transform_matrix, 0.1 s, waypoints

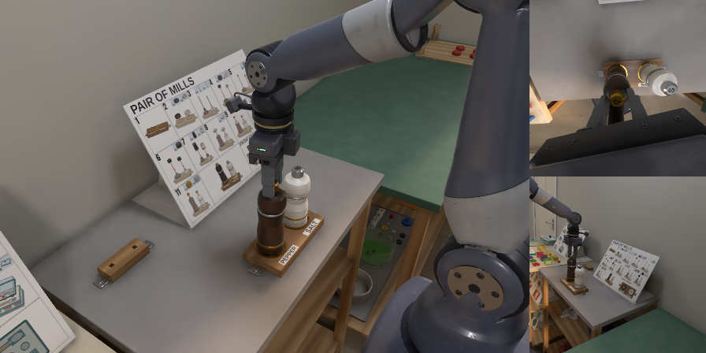R 429 -48 184, -1 0 -100, 24 -97 0, 35. Base. Camera 95 489 648, 45 -68 -58, -83 -55 1
matrix: 0.972 0.235 -0.010 0.429 0.235 -0.972 -0.002 -0.048 -0.010 0.000 -1.000 0.184; gripper: 0.035
base: 0.000 0.000 0.000

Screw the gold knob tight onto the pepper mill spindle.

matrix: 0.730 0.683 -0.008 0.429 0.683 -0.730 -0.007 -0.047 -0.011 0.000 -1.000 0.184; gripper: 0.034
